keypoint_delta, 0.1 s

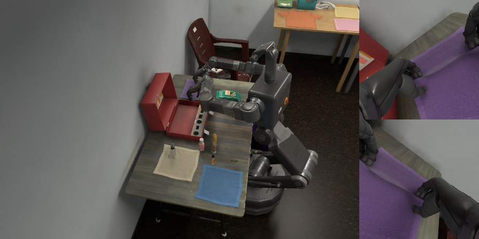R 102 1514 1951, -3 100 -8, -97 -1 24, 30, tips 15 22 125, 21 66 126, 4 68 125, -12 67 122, -28 69 109. L 55 1514 1779, 2 100 9, 97 0 -24, 32, tips 15 -21 124, 21 -66 125, 4 -69 125, -12 -68 122, -28 -67 109. Base. Camera 2257, -3 71 71, 100 4 0

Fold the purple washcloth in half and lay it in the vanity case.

R500503500492499502510499498t500505500i500494500m500495501r500495500l500495500 L499502500493500502509500499t500495500i500503500m500504500r500505500l500505500 B500500500
